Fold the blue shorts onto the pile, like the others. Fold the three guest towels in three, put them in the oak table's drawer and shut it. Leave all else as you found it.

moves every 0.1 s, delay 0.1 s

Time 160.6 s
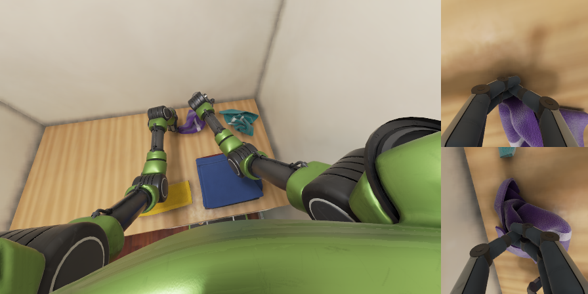C564 R472691402496598519517520403000t500498641i512508644m488504643e524636300 L433702380500600500514500599000t500503641i512496643m488487645e440641276 E488564

R511489492495500499500i500517501m500518501 L494485495t500521502i500481502m500486501
R513488492494501499500m500508500 L496482495t500508500m500493500
R512486493494501499500 L498481496t500501500m500499500
R512485494494501499500 L500481497
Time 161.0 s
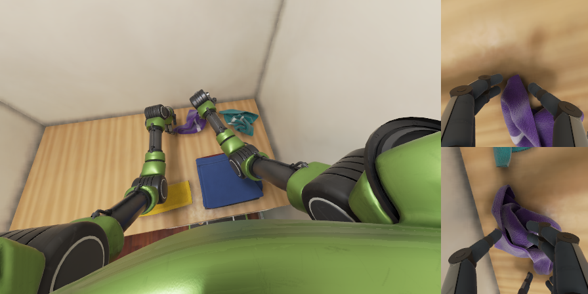C564 R475688400497599515517515403042t500470646i512529646m488529646e525636300 L432699379500600500514500599044t500532645i512471646m488469647e440642275 E488564

R511484494495502499500 L501482497
R511483495495502499500 L501482497
R510483495495502499500 L502482497
R510482497494502499500 L503482498
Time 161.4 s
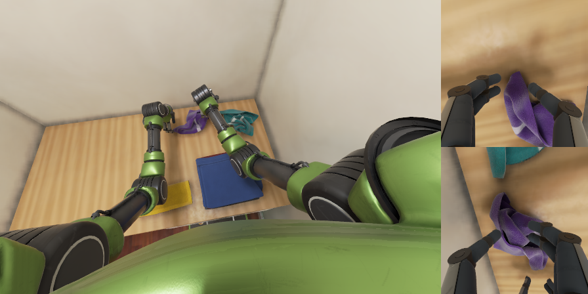C564 R479683398498600508515508401044t500469646i512530646m488530647e526636301 L432692378500600500514500599045t500532646i512470647m488469647e440642274 E488564

R509482497494502499500 L503482498
R508482498495502499500 L503484498
R506485498496501499500 L503486499
R505488499497501499500 L503490499
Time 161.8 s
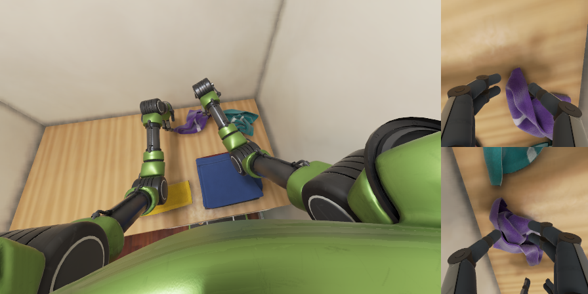C564 R482678397499600502513503401044t500469646i512530646m488530647e526635303 L432687378500600500514500599045t500532646i512470647m488469647e440642275 E488564

R503492499 L502493499
R502495499
hold
hold
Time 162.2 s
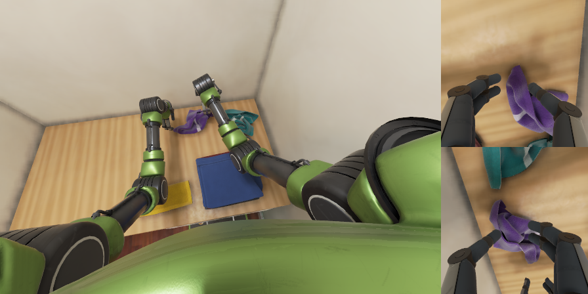C564 R482675397500600500512500401044t500469646i512530646m488530647e526634304 L433685378500600500514500599045t500532646i512470647m488469647e440642275 E488564

L501499499
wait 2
L501500500t500497500i500502500m500502500
L501502500t500490498i500508499m500508499
L503505501t500496499i500503499m500503499
L504508502t500501500i500501500m500501500
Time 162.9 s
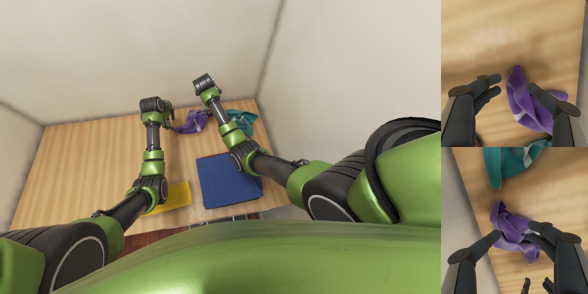C564 R482675397500600500512500401044t500469646i512530646m488530647e526634304 L433686378500600500514500599036t500526645i512473646m488473646e440642275 E488564

L506512504t500504501i500498501m500498501
L506516505
L506519504
L505520503
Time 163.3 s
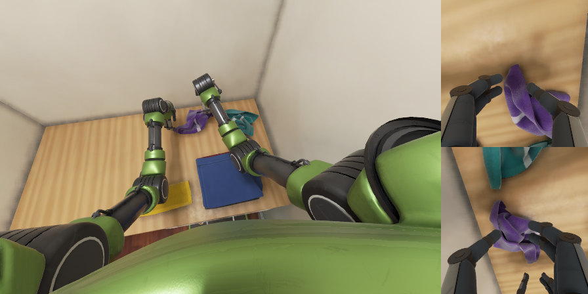C564 R482675397500600500512500401044t500469646i512530646m488530647e526634304 L435690379500600500514500599040t500529645i512472647m488472647e441642276 E488564

L504520502
L503520501
L502520500
L501520499
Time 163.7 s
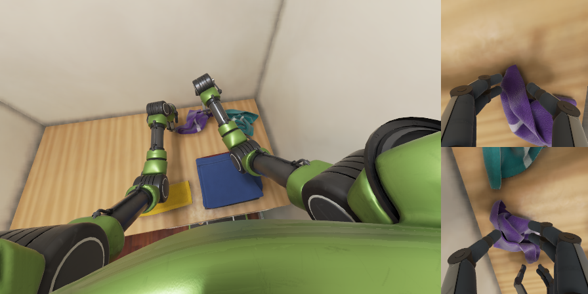C564 R482675397500600500512500401044t500469646i512530646m488530647e526634304 L436696380500600500514500599040t500529645i512472647m488472647e441641276 E488564

L501518499
L501515499
L501511499
L501507499
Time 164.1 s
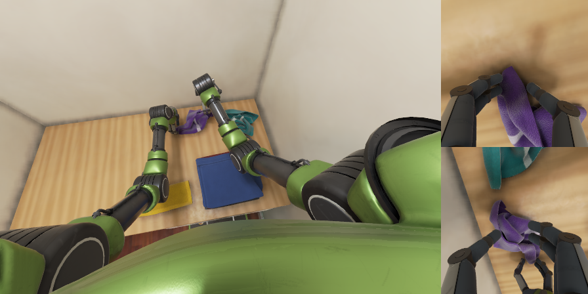C564 R482675397500600500512500401044t500469646i512530646m488530647e526634304 L436702380500600500514500599040t500529645i512472647m488472647e441641276 E488564

hold
L500502499
hold
R501499500
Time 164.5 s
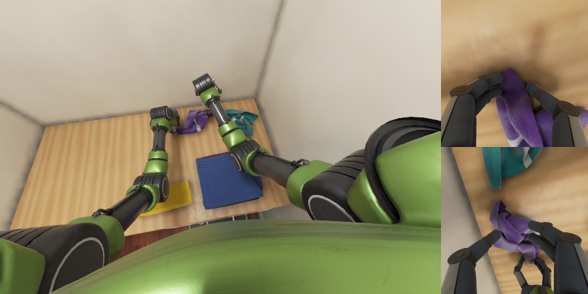C564 R482675397500600500512500401044t500469646i512530646m488530647e526634304 L436703381500600500514500599040t500529645i512472647m488472647e441641277 E488564

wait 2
Lt500495500i500506500m500505500
hold
Lt500495500i500506500
Lt500495500i500506500m500505500
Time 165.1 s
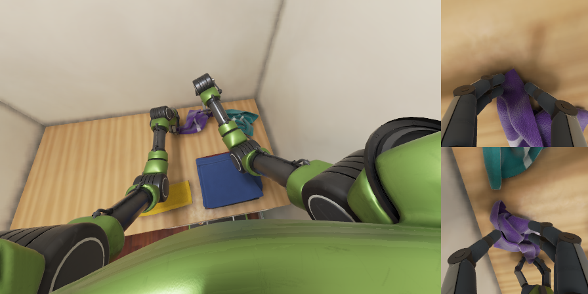C564 R483675397500600500512500401044t500469646i512530646m488530647e526634305 L436703381500600500514500599032t500525645i512477647m488475646e441641277 E488564

Lt500495500i500506500
Lt500495500i500506500m500504500
Lt500495500i500506499m500504500
Lt500495500i500506499m500504500
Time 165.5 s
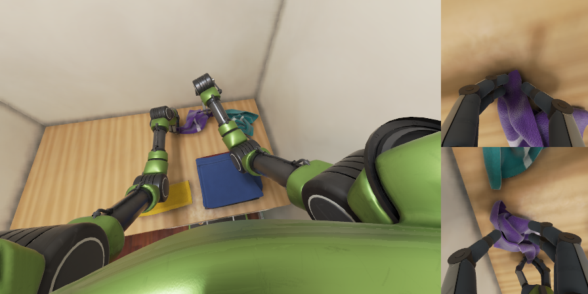C564 R483675397500600500512500401044t500469646i512530646m488530647e526634305 L436704381500600500514500599020t500519645i512484647m488479646e441641277 E488564

Lt500495500i500506500m500504501
Lt500495500
Lt500495500i500505500m500504501
Lt500495500i500506500m500504500
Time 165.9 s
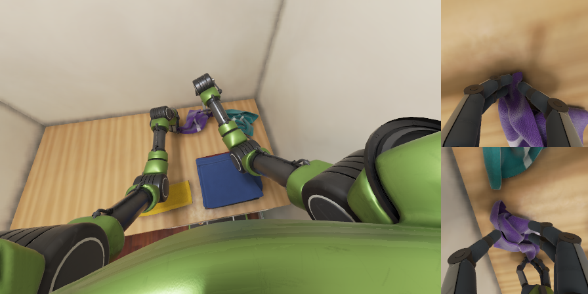C564 R483675397500600500512500401044t500469646i512530646m488530647e526634305 L436704381500600500514500599011t500513645i512489647m488482646e441641277 E488564

Lt500495500i500506500m500505500
Lt500495500i500506500m500505500
Lt500494499i500507499
Lt500498499i500508499m500505500
Li500505499m500505500
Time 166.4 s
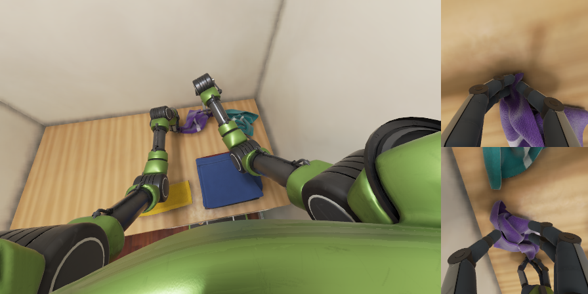C564 R483675397500600500512500401044t500469646i512530646m488530647e526634305 L436703381500600500514500599004t500511647i512494648m488487647e441641277 E488564

Li500503498m500506500
Lm500506500
Lt500492497i500508497m500505498
Lt500481491i500517493m500513494
Lt500471483i500525487m500520489
Lt500469480i500527485m500523488
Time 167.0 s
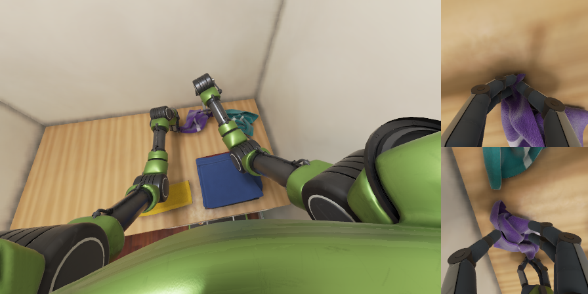C564 R483675397500600500512500401044t500469646i512530646m488530647e526634304 L436704381500600500514500599000t500509645i512496647m488491646e441641277 E488564

Lt500470481i500526485
Lm500521489
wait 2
R502498498 L501497498
R504496497500501501500 L501493498
R509493494500501503500 L502486497
R514490492500502505500 L502477497
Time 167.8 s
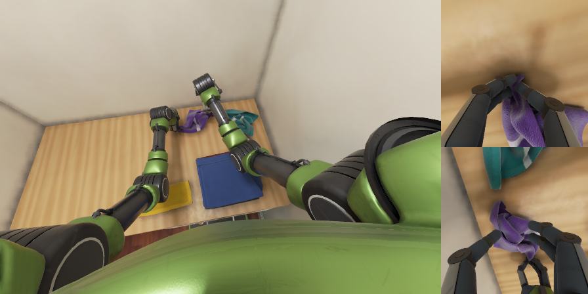C564 R483675397500600500512500401044t500469646i512530646m488530647e527635304 L436703380500600500514500599000t500509645i512496647m488492646e441641276 E488564

R519487488499502507500 L502466496
R522484486499503508500 L502457495
R521483483499503509500 L502452495
R518484482499503509500 L502450494
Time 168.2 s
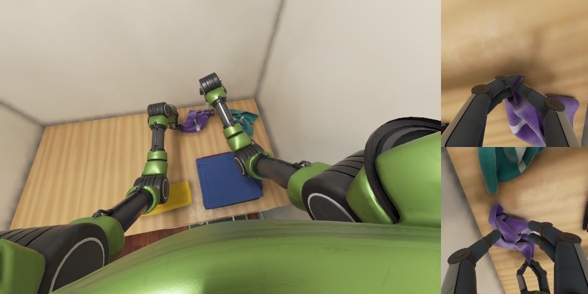C564 R489671393492600500509501400044t500469646i512530646m488530647e532638300 L436692379500600500514500599000t500509645i512496647m488492645e441642275 E488564

R512485480499503510500 L501449493502500501500
R508487479499503512500 L500449492503500501500
R504487478499502513500 L499450491505500501500
R503488478499502513500 L498450490505500501500
